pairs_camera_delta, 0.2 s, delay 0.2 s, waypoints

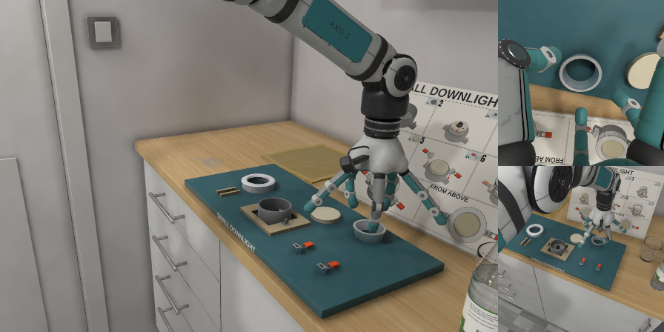R 225 85 800, -2 94 35, 17 -35 92, 80, tips 0 -48 146, 113 -36 129, 28 39 146, -28 39 146, -113 -36 129. Camera 426, 1 -94 -35

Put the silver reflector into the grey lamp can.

position x=-1 y=+0 z=+0 rotation rx=-0.3 ry=-0.1 rz=-0.1 grip=+1 thumb thumb_x=+0 thumb_y=+0 thumb_z=+0 index index_x=-1 index_y=+0 index_z=+0 middle middle_x=+0 middle_y=+1 middle_z=+0 ring ring_x=+0 ring_y=+0 ring_z=+0 little little_x=+1 little_y=+0 little_z=+0
